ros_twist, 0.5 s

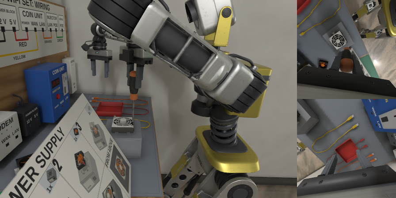R 475 -296 234, 0 0 -100, 94 -34 0, 59. L 291 3 278, 1 1 -100, -74 67 0, 29. Base. Camera 263 622 447, -4 -94 -34, -100 2 6

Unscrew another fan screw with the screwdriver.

right_twist: {linear: {x: 0.000, y: 0.000, z: 0.000}, angular: {x: 0.00, y: 0.00, z: 0.00}}
right_gripper: {position: 0.059}
left_twist: {linear: {x: -0.002, y: 0.001, z: 0.000}, angular: {x: 0.00, y: -0.02, z: 2.24}}
left_gripper: {position: 0.000}
cmd_vel: {linear: {x: 0.000, y: 0.000}, angular: {z: 0.000}}
